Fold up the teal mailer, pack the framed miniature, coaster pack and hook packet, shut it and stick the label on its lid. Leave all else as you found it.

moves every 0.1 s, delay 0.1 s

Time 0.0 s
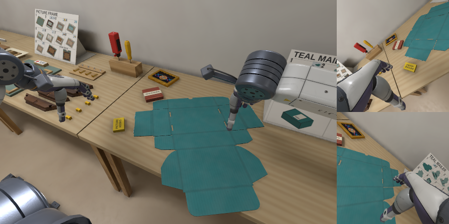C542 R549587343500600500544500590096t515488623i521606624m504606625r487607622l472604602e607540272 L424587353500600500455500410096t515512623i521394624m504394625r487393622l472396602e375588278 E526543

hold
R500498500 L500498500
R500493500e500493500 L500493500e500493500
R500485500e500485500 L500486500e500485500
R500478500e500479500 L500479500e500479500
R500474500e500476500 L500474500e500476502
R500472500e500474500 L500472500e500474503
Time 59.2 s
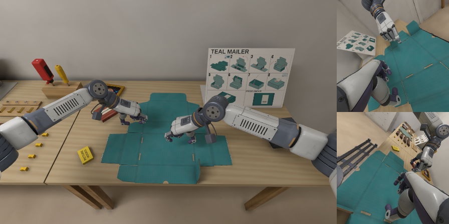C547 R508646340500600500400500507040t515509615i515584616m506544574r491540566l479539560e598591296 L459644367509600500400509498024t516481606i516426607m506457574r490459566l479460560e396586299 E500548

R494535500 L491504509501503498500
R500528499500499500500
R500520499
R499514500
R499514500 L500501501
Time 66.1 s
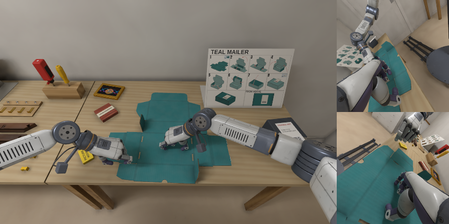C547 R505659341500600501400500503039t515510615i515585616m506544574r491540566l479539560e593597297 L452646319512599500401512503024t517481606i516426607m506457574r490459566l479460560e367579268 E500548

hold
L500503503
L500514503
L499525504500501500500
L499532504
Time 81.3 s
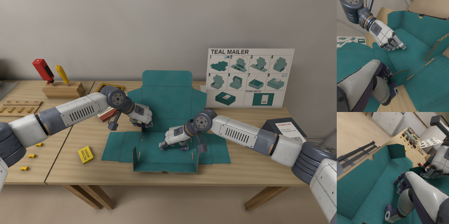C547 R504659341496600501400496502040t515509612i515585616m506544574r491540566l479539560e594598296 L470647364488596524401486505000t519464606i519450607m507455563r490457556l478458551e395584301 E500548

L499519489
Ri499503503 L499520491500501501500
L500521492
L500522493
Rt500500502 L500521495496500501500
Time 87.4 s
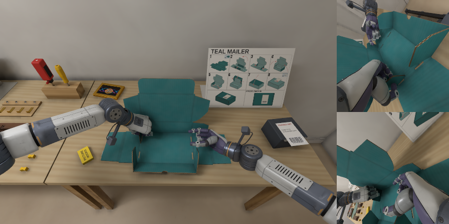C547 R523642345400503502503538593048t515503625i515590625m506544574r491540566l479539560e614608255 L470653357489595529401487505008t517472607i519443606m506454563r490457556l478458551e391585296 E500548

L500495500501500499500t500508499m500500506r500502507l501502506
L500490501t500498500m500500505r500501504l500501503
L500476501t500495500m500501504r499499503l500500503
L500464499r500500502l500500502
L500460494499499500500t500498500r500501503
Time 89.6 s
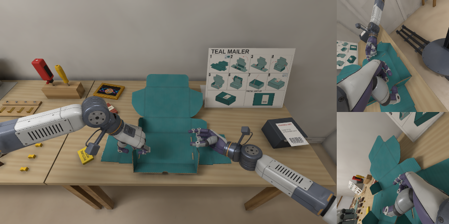C547 R523642345400503502503538593048t515503625i515590625m506544574r491540566l479539560e613608255 L467635324486599501401486503018t516477607i517430607m506457574r490460566l479461559e379576288 E500548

hold
hold
R511490502511493492500t501503497i500494491 L512496514499500495500t499510503i498489504
R522480504521486485500t501508491i501488482e514482507 L524492528499500491500t498513508i499489508
R527476506527483480500t501511483i501490484 L531496535500499490500i499491507
R524480506527483480500t500508485i500497492 L530505532500499492500i499495504
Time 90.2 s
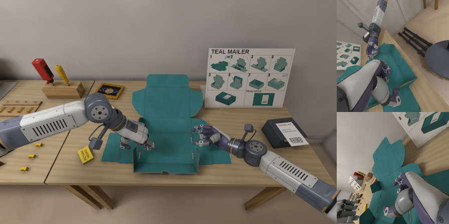C547 R528638345401513495498524597039t516508621i515581616m506544574r491540566l479539560e616605256 L472633329492600500400492503031t516485611i516421612m506457574r490460566l479461559e382577291 E500548

R517484507527482480500t499505491i500497498 L528518525500500495500t499502502
R512488508526482481500 L525528519i500498501
R507493509526483481500t500502499i501497499 L519536513t501501501e523516510
R505496509527483481500t501507499i501493498m500500498r500501498l500500498 L513538509e517515505
R503498508527483480500t500502500i500499500m500500499r499500500l500499500 L506539504e512516500
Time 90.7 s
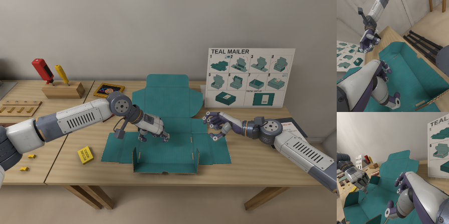C547 R537632349419556482466481592026t516518606i517574607m506544574r491540566l479539560e618599263 L486644341499600499400499503039t515491616i515416616m506457574r490460566l479461559e396586299 E500548

R503498508527482480500m500500501 L502538501e510517496
R503498507526483481500t500498500i499503501m500500501 L500529500e506512496
R503498508527483481500r500500501 L500521500
R503499507526483481500 L500515500
R503499507527483480500 L499514500
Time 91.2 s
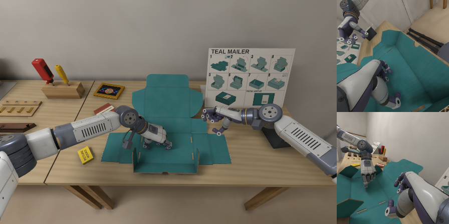C547 R539633352445583493435463566024t516519606i516574607m506544574r490540566l478539560e618596269 L487658342500600500400500503040t515491615i515416616m506457574r490460566l479461559e400592298 E500548

R502504508527483480500e500493509 L499515499t499499500
R501510510526483480500e499495509 Li499499501
R500517514526483481500e495500509 Lt499498501
R499523515526483481500
R498529516525483481500
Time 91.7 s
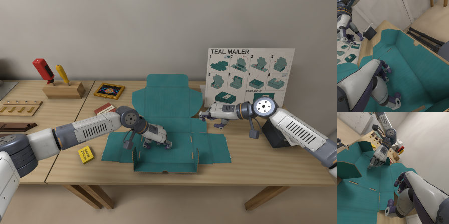C547 R541636358475594524408469524024t516519606i516574607m506544574r490540566l478539560e617594274 L487659343499600501400499503040t515492615i515416615m506457574r490460566l479461559e400592299 E500548

R497531515524484481500
R498522511516490488500 Lt499497501i499499502
R499510506
hold
Lt499496501
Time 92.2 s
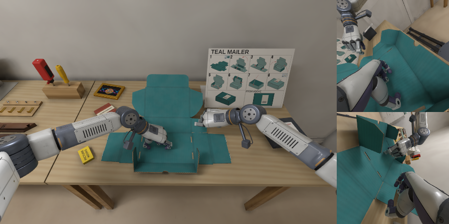C547 R541646364489586550401490497024t516519606i516574607m506544574r490540566l478539560e613598276 L487659343499600501400499503040t515492615i515416616m506457574r490460566l479461559e400592299 E500548

Li499498502
R501506506500498503500
R502513513500494508500
R503519518501492512500 Lt499495501
R502519519501492513500
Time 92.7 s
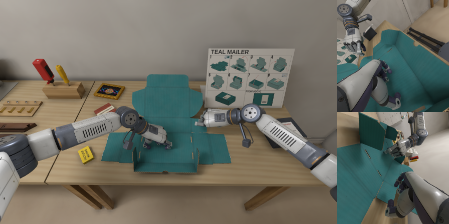C547 R541649367481585549402483492024t516519606i516574607m506544574r490540566l478539560e611600277 L487659343500600501400500503040t515492615i515416616m506457574r490460566l479461559e400592300 E500548

R501519516501493512500 L499515500499500500500i499497502
R500517515501494511500
R497514511500495508500
R490507507500498504500
R486502503 Lt499494502
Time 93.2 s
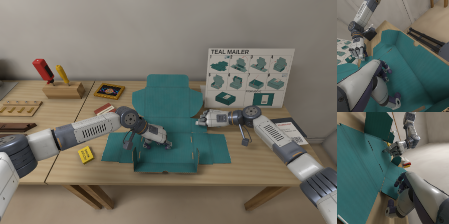C547 R540656373460579547408465481024t516519606i516574607m506544574r490540566l478539560e599607282 L487659343500600501400500503040t515492615i515416616m506457574r490460566l479461559e400592299 E500548

R487498499500501498500
R491492495499502497500 Lt499494501
R496487490499503495500 Li499496501
R497483487e523489490 Lt499493501
R496482485500501498500
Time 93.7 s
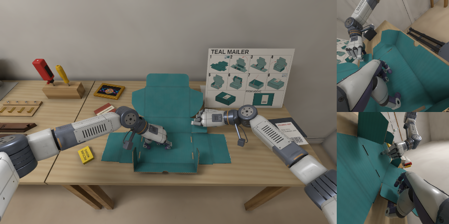C547 R535650369466581548406470484025t516519606i516574607m506544574r490540566l478539560e603606279 L487659343500600501400500503040t515491615i515416616m506457574r490460566l479461559e400592299 E500548

R493482486500500501500
R489484487500498504500
R483486490499495507500
R479490494500494509500 Lt498493501i498496501
R476495499500494510500t500501500
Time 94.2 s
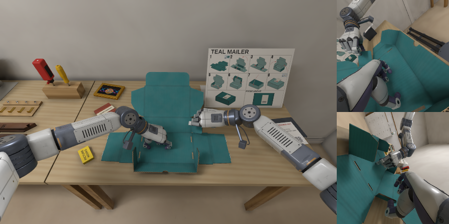C547 R529642362460578547409464481025t516519606i516574607m506544574r490540566l478539560e607604276 L487658343500600501400500503040t515491615i515416616m506457574r490460566l479461559e400592299 E500548

R474501505500495508500
R473507511499496506500
R474512515499497505500 Li499496502
R478516516499498505500t501500500 Lt499492501
R481517515500498504500
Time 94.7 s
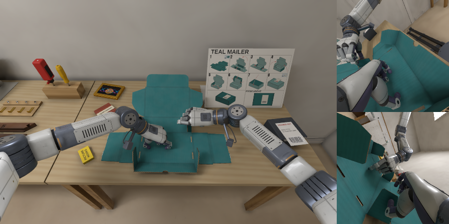C547 R516643365447573544415454474024t516520606i516574607m506544574r490540566l478539560e597610281 L487658343500600501400500503040t515491615i515416616m506457574r490460566l479461559e400592299 E500548

R483518513
R483518512500499501500 Li499495501
R487515509
R492509506
R501497498500502498500e511497497
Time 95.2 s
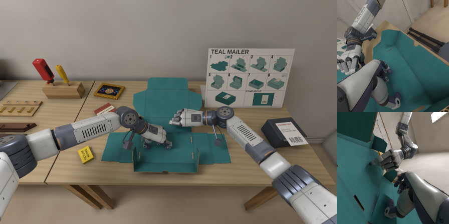C547 R507650370444571543417451472024t517519606i516574607m506544574r490540566l478539560e585613286 L487659343500600501400500503040t515491615i515416616m506457574r490460566l479461559e400592299 E500548

R507483488499504495500 Li500496501
R514474480499505492500 Lt500492501
R519473479499506490500t499500500 Lt499492501
R525477483500506490500 Lt499492501
R531483488500506489500
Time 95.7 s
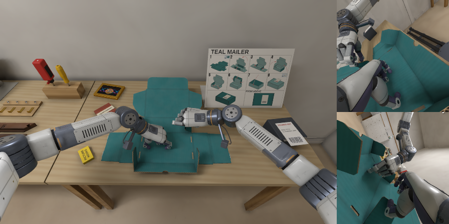C547 R513640362456577547410462479024t517520606i516574607m506544574r490540566l478539560e599608281 L487659343500600501400500503040t515491615i515415616m506457574r490460566l479461559e400592299 E500548

R529490493499505491500 Li499496502
R517496498
R505501501499501499500
hold
hold
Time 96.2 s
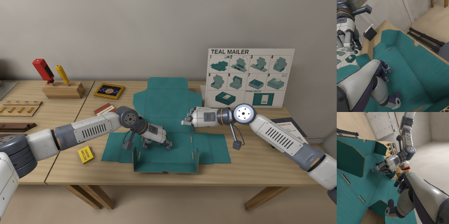C547 R523636358467581549406471485024t516520606i516574607m506544574r490540566l478539560e610600277 L487659343500600501400500503040t515491615i515416616m506457574r490460566l479461559e400592299 E500548

R500502503
hold
R502500504493503504500t499492507i499511510e501497502
R506496506482508510500t500488515i499516518
R509492507474513515500t500487516
R510490507471515517500t501491510
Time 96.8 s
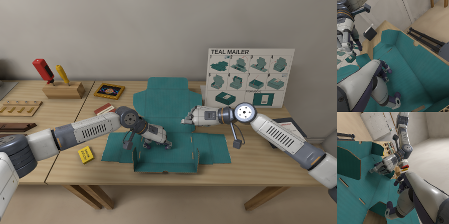C547 R523635358464584542407464493037t516513614i515586619m506544574r490540566l478539560e610600278 L487659343500600501400500503040t515491615i515416617m506457574r490460566l479461559e400592299 E500548

R510491507470515517500t500497503i500500501 Lt499491501i498496501
R511492508470515517500t501500500
R511493507470515517500t501499500
R510494506471514516500t499498500e505497497
R509494507470514517500e505496498
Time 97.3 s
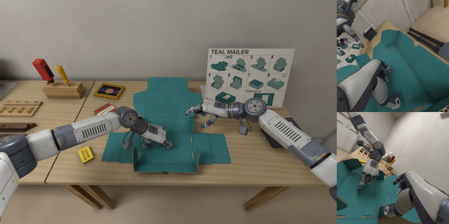C547 R528630359446583510425446539047t517505624i515590625m506544574r490540566l478539560e611600277 L487659343500600501400500503039t515491615i515415616m506457574r490460566l479461559e400592299 E500548

R508496508470515517500
R505498508470515517500 Li499496501
R503500508471515517500
R501501509470515517500
R499503510470515517500
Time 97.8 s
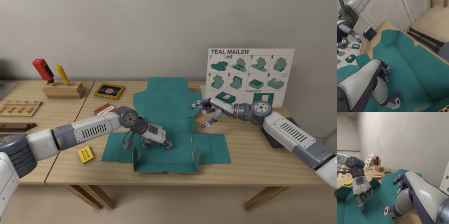C547 R530626361423563489456459580048t516503624i515590625m506544574r490540566l478539560e612599275 L487659343500600501400500503039t515491615i515415616m506457574r490460566l479461559e400592299 E500548

R497505510470515517500
R496506509471515516500e502498500
R496506509470514517500
R497505509470514517500
R496507509472514516500
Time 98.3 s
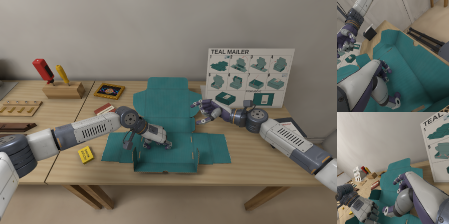C547 R528625364405530487486498599048t516503624i515590625m506544574r490540566l478539560e613600275 L487659343500600501400500503039t515491615i515415616m506457574r490460566l479461559e400592299 E500548

R496509509475513514500
R496514508480510511500
R496521509486507507500 Li499497501
R497527510492504504500
R497531510
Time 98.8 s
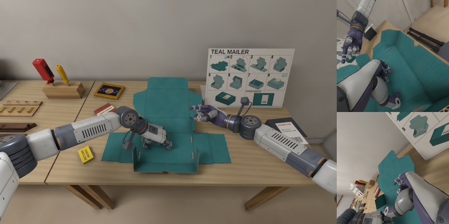C547 R525631368400504501502536593048t516503624i515590625m506544574r490540566l478539560e610602276 L487659343500600501400500503039t515491615i515415616m506457574r490460566l479461559e400592299 E500548

R498525506 Li499497502
R498514498
R499502491
R500498488
R501497488
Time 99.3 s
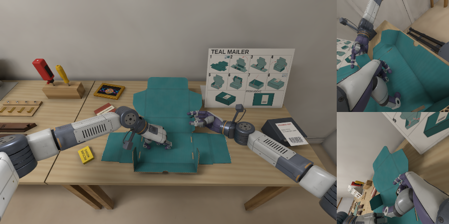C547 R524638367400503501502537593048t516503624i515590625m506544574r490540566l478539560e607606274 L487659343500600501400500503040t515491615i515416616m506457574r490460566l479461559e400592299 E500548

R500496487
R500497486
R500498485
R501499486
R500500485
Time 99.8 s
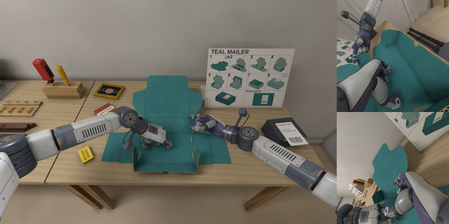C547 R524635358400503501503537593049t516503624i515590625m506544574r490540566l478539560e613604268 L487659343500600501400500503040t515491615i515416617m506457574r490460566l479461559e400592299 E500548

R500502486
R500503486
R501505488
R501507488
R500510489i498500500 Li500497501
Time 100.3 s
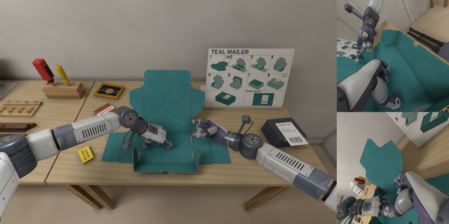C547 R524635351400503501503537593049t516503624i516590625m506544574r490540566l478539560e616603263 L487659343500600501400500503040t515491615i515416617m506457574r490460566l479461559e400592299 E500548

R500513491
R500516493i497501500
R500520495i496504499 Li499497501
R500520498i496507499 Lt500492501
Ri495512498
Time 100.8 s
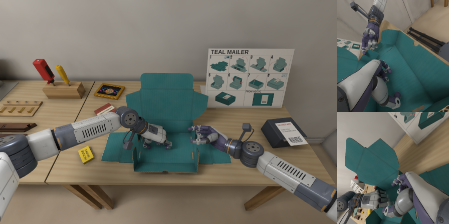C547 R523638346400503501502535594044t515503624i518581627m506544574r490540566l478539560e615606258 L487659344500600502400500503039t515491615i515415616m506457574r490460566l479461559e400592300 E500548

R503513505i495516498
Ri494519497
Ri493522496 Li500498501
Ri493524496
Ri492525495
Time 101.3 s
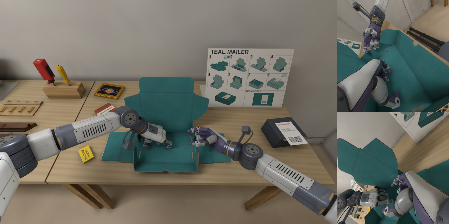C547 R523639345400504501502534594043t515503624i518580626m506544574r490540566l478539560e614608257 L487659344500600502400500503039t514490615i514415616m506457574r490460566l479461559e400592300 E500548

Ri491525494 Lt501493501i501498501
Ri491525493
Ri490525493 Li501499501
Ri489525493
L500515500t501494499i501502498
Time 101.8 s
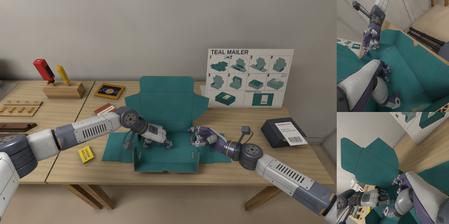C547 R522638345400504501502533594047t515503624i518587626m506544574r490540566l478539560e614608257 L487659344500600502400500502039t515490615i515415616m506457574r490460566l479461559e400592301 E500548

Ri488523492 L500502501t502487491i502513492
Ri488522491 L501482501t502488491
Ri488519492 L500462503499499500500i502510495
Rt499505500i500494502 L495451497t500501498i500502498
Rt498512500i504476507m500500498r500501498l501501498 L488453487500500502500t501499500i500502499e481474500
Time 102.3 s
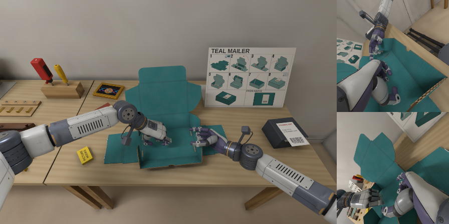C548 R523641344400504501503537593060t518502624i510611619m506544574r490540566l478539560e614607255 L486649341499600500400499502020t516478606i517428608m506457574r490460566l479461559e398589298 E500548

Rt499518500i505469506m500500497r500500497l501501497 L482459482500500504500
Rt499518500i504474503m500500497r500500497 L476470478499500506500
Rt498492500i501502500m500499501r500500502l500500502 L473482473499500507500t500499500
Rt496485500m500499502l500500502 L470493468499500506500
Rt495484499i500511499r500500503 L469502465500500506500
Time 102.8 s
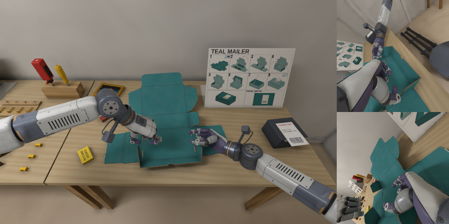C547 R523641345400504501502538593039t518510625i515583626m506544573r490540565l479539559e614607256 L476633331491600501400491502019t517477607i517429608m506457574r490460566l479461559e386578295 E500548

Rt496491499m500500502 L477505474
L489504488499500502500
Rt499501500
Rt501504500
Rt501505500 L501500501
